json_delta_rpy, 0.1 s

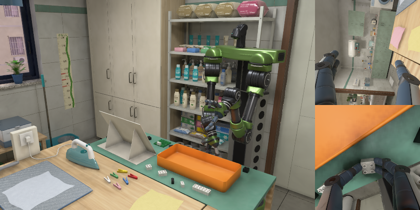R 387 174 23, 0 0 -100, -8 -100 0, 25, tips 0 -20 144, 12 22 146, -12 22 146. L 604 357 406, 97 25 0, 0 -1 -100, 126, tips 0 75 145, 12 -74 147, -12 -74 147. Base. Camera 1443 1316 840, -47 -83 -29, -87 49 0

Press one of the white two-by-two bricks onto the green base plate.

{"right": {"grip": 0.08}}
